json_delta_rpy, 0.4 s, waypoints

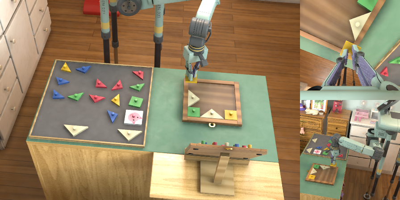R 557 309 827, 0 -1 -100, 46 -89 1, 11. Base. Camera 1782 208 2022, -66 -4 -75, -9 100 3

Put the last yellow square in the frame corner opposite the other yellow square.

{"arm": {"position": {"x": 3.3, "y": 23.0, "z": -14.4}, "rotation": {"roll": 0.5, "pitch": -0.3, "yaw": -2.1}, "grip": 0.00}, "base": {"forward": -0.1, "left": 0.2, "turn_left": 0.0}}
